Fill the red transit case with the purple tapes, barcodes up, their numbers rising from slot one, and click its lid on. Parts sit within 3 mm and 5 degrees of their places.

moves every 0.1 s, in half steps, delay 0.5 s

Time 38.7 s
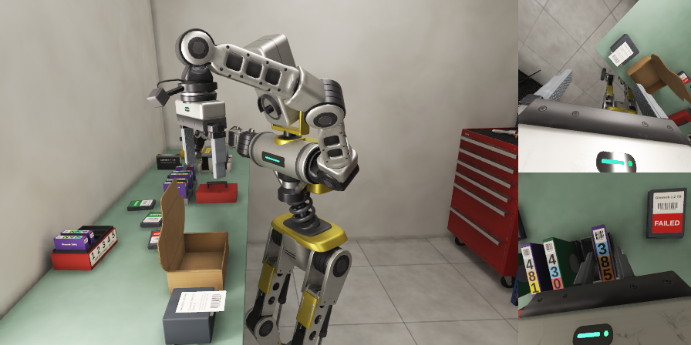C518 R396633697450587499499500600035e474581645 L474545408500600500442500581110e535519434

hold
hold
hold
hold
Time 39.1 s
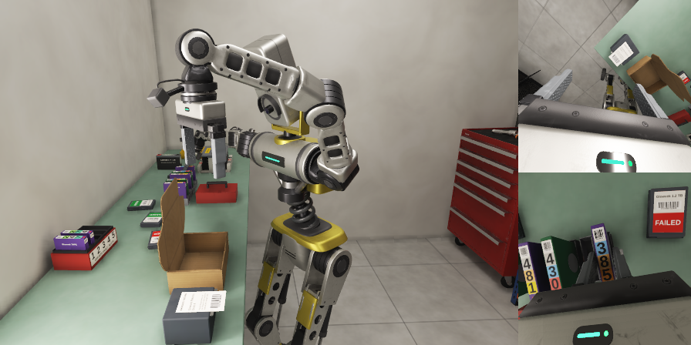C518 R396633697450587499498500600021e473581645 L474545408500600500442500581110e535519434

hold
R498500498
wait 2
R500502500
hold
R500496500
R500470500
R500436500
R502406498
R500394498e498462502
R498390496
R495396488
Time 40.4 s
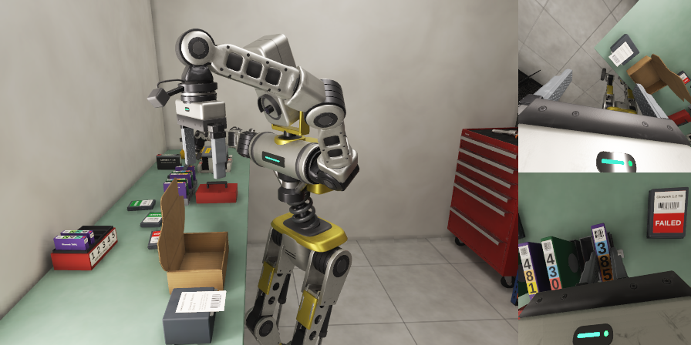C518 R396632697450587499498500600021e474580645 L474545408500600500442500581110e535519434

R486422459
R477450425500502502500
R472476405
R471494397
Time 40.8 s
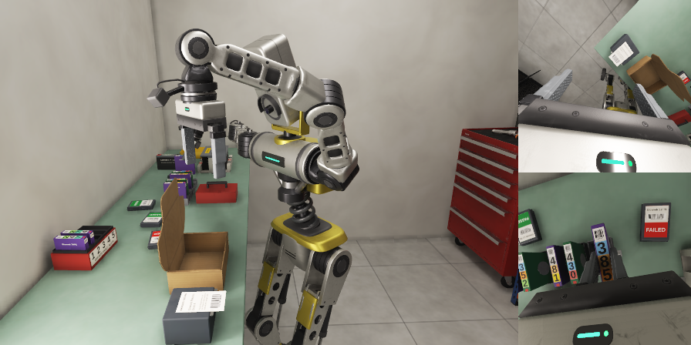C518 R396612697450587499498500600021e473570646 L474545408500600500442500581110e535519434

R469500393498502500500
R469500393e508498500
R471500393e494502500
R469498393
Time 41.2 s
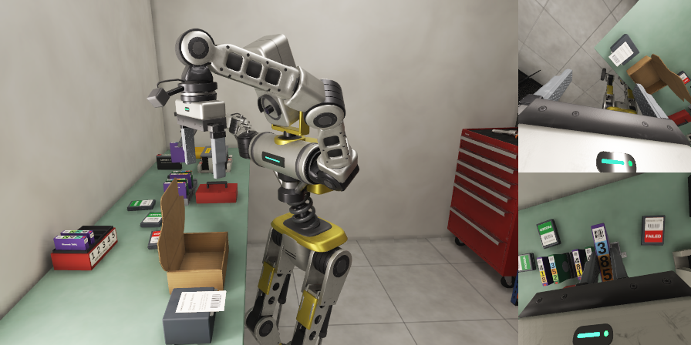C518 R393596685450587500499499600021e480566647 L474545408500600500442500581110e535519434

R469498395
R469500395500502500500
R469500395
R469498395
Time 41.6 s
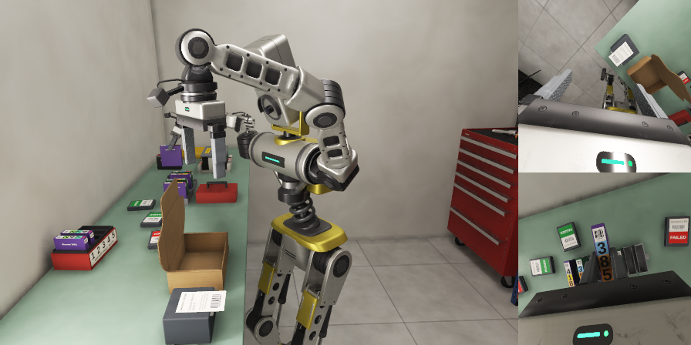C518 R386597662450587500500500600021e482565647 L474546408500600500442500581110e535519434

R471498395498502500500e445504486
R471498395e439510483
R469498395e435516479
R469498395
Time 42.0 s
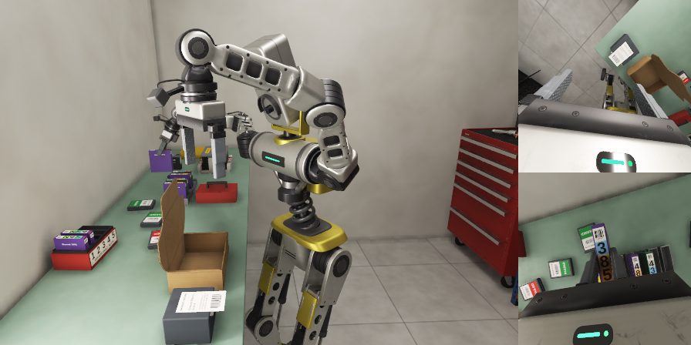C518 R379597638450587501501499600021e476563646 L474545408500600500442500581110e535519434

R469498393
R469500395500502500500
R469500395
R469498395
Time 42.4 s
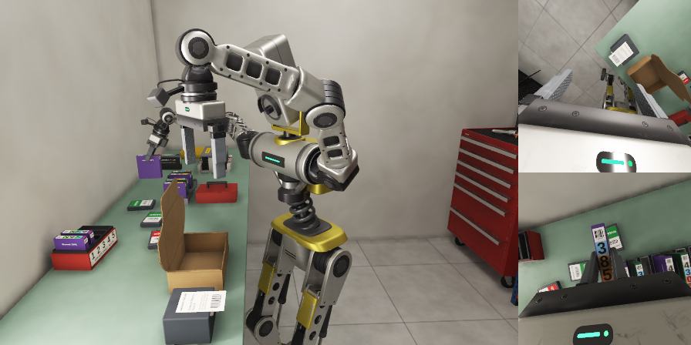C518 R372596615450587501502500600021e463565642 L474545408500600500442500581110e535519434

R471498395500502502500
R469498395
R469498395
R469498395e442512415
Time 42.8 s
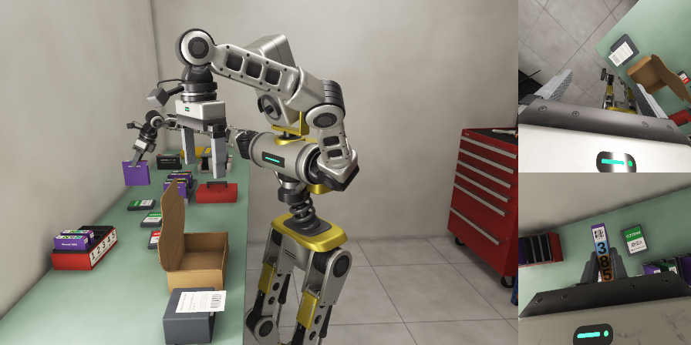C518 R366597592451587501503500600021e445570632 L474545408500600500442500581110e535519434

R471500395500502500500e450502412
R471498395
R471498395
R469498395
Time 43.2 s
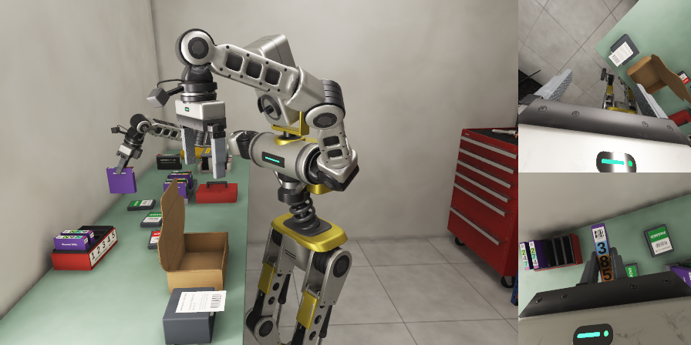C518 R359596569450587502504500600021e429575615 L474545408500600500442500581110e535519434

R469500395498502502500
R471508399
R478540421
R486572449
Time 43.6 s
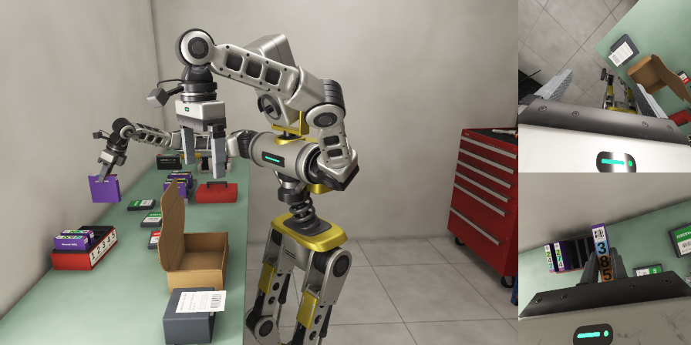C518 R352596546451587503505500600021e419576594 L474545408500600500442500581110e535519434

R491578478
R498562496
R502536502
R502512500
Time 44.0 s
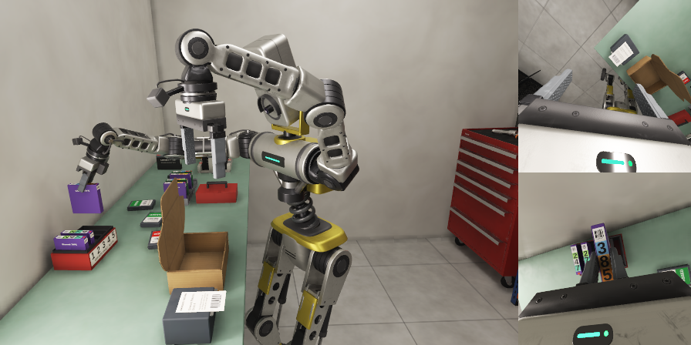C518 R346598523450587503506500600021e416575573 L474545408500600500442500581110e535519434

R500500500
hold
hold
hold
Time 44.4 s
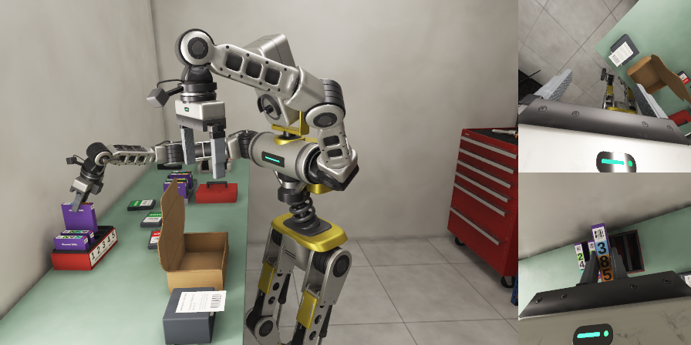C518 R344613519450586503506500600021e416581572 L474545408500600500442500581110e535519434

R502500502
R504502502
R504506502
R502510500
R500514500
R500520500
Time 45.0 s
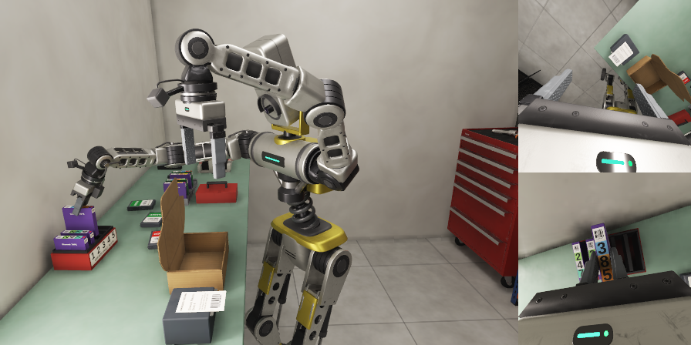C518 R344614519450586502506500600021e416581572 L474545408500600500442500581110e535519434

R500532500
R500546500
R500570500502500498500
R500584500
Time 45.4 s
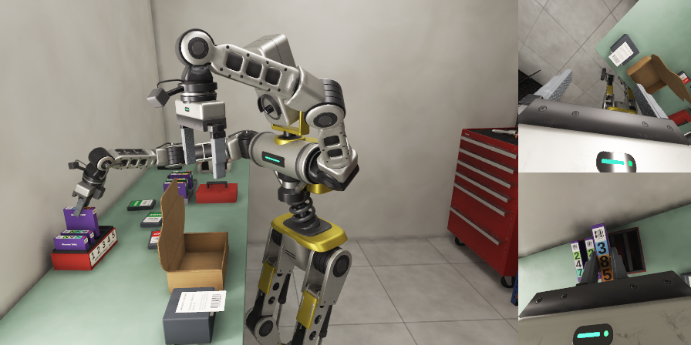C518 R345616519450586503506500600021e417582573 L474545408500600500442500581110e535519434

R500586502
R500576502
R500554502
hold
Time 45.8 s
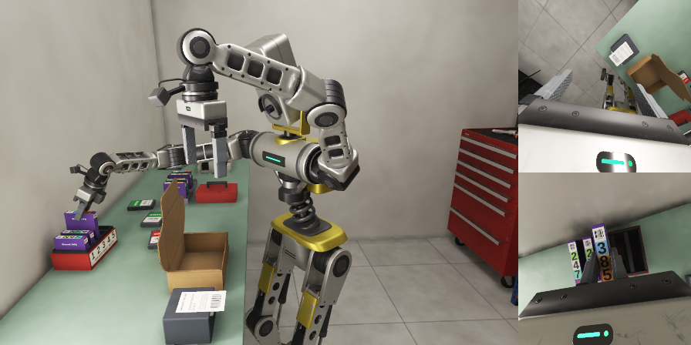C518 R345622519449586502506501600022e417585573 L475545408500600500442500581110e535519434

hold
hold
R502518502
R502504502502500496510
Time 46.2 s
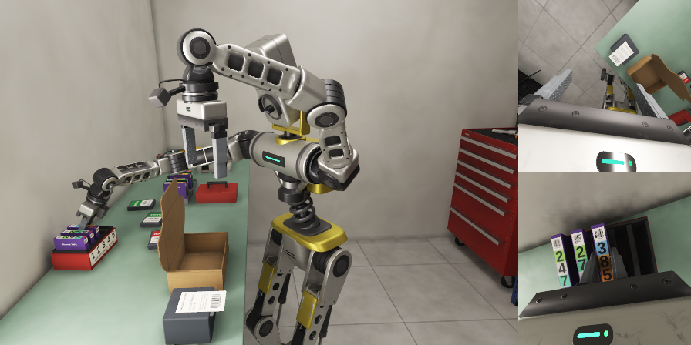C518 R344633519448586503506501600022e418589573 L475545408500600500442500581110e535519434

R502502502502500496505
R502492494
R502466498
R502440502
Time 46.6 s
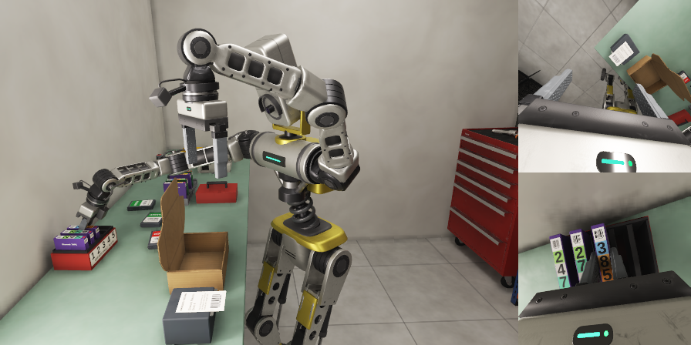C518 R344633519448586503506501600022e418589573 L474545408500600500442500581110e535519434

R511428524
R522432545500500498508
R531458569500498498500
R540486586500498500500
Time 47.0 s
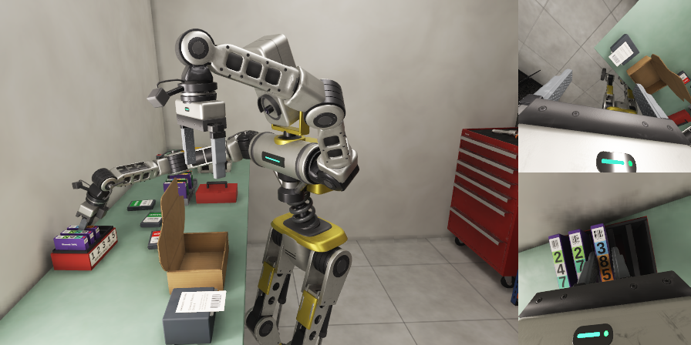C518 R345630519450586503506500600027e418588573 L474545408500600500442500581110e535519434

R544500596500498500500
R544502596
R544502596500498498500
R544502596
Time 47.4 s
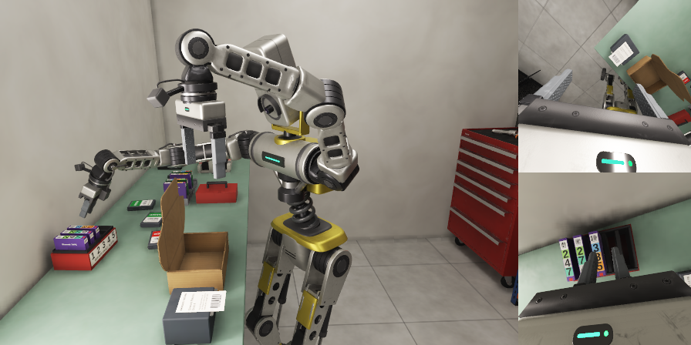C518 R349616528450587503505500600035e417583584 L474545408500600500442500581110e535519434

R544502596500498500500
R544500594
R544500594500498498500
R544500594
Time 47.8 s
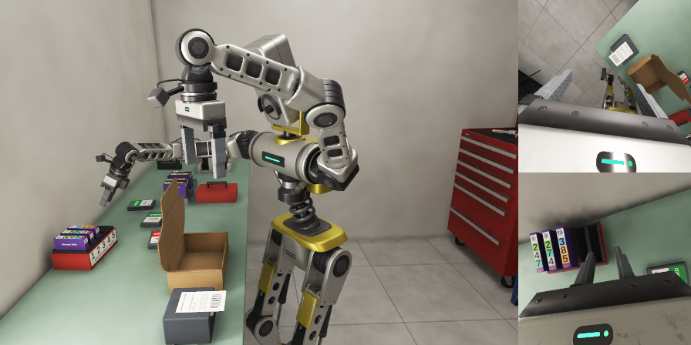C518 R359616549450587502504500600035e425582607 L474545408500600500442500581110e535519434

R544500594500498500500
R544500594e589450558
R544500594500498498500e590452546
R544500594500498498500e592450536
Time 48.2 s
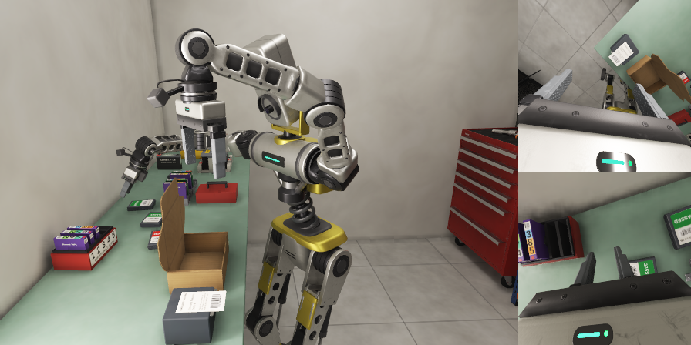C518 R369616570450586501502500600035e439574627 L474545408500600500442500581110e535519434

R544500594e591456528
R544498594500498500500e593466522
R544498594
R542500596
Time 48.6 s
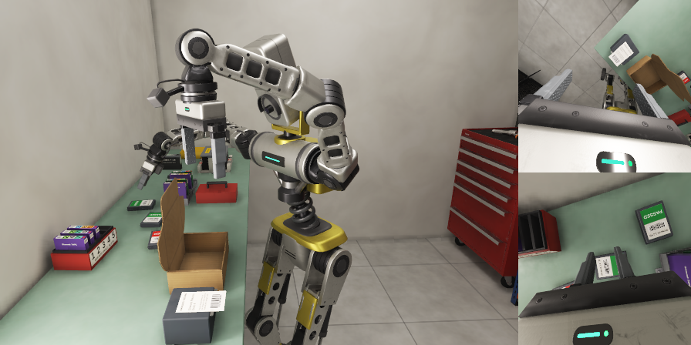C518 R378616590450586500501501600035e458562640 L474545408500600500442500581110e535519434

R542506594502498500500
R540512586
R529528561
R515542531e512514503
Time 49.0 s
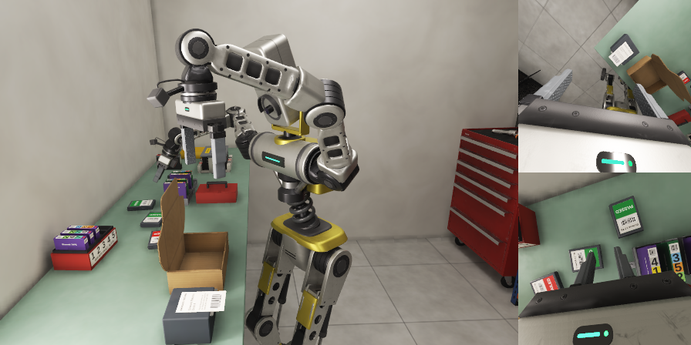C518 R388616611450586499499500600035e479554645 L474545408500600500442500581110e535519434

R505532512
hold
R500502500
hold
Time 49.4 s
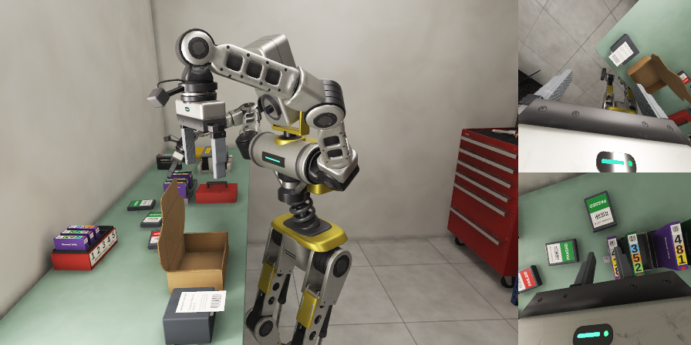C518 R397619629450586499499500600035e492552645 L474545408500600500442500581110e535519434

hold
hold
R500520500
R500540500
R500546500
